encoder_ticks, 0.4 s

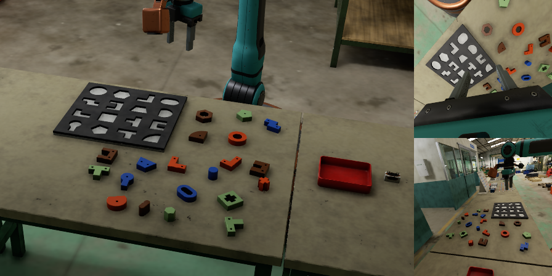R joints 21 -1 87 0 94 12, 600 -210 273, 0 0 -100, 55 83 0, 58. Camera 2238 -70 1040, -84 -2 -55, -7 100 6
2289,2034,3040,2045,3119,2187,58

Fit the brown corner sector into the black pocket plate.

2214,2060,3126,2046,3004,2461,58
